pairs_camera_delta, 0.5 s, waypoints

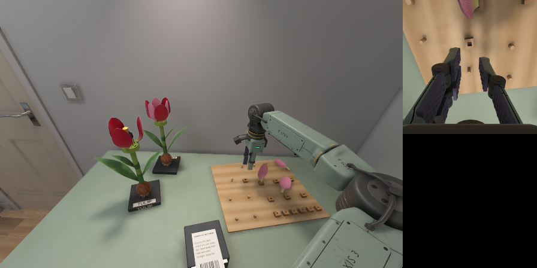R 214 133 676, -1 86 51, 0 51 -86, 24. Base. Head 14 31. Camera 591, 0 -85 -52

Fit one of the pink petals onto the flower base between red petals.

position x=+23 y=-34 z=-19 rotation rx=-4.0 ry=+32.6 rz=+25.8 grip=-1 | base forward=+0 left=+0 turn_left=+0.0 | head pan=-0.1 tilt=+0.0
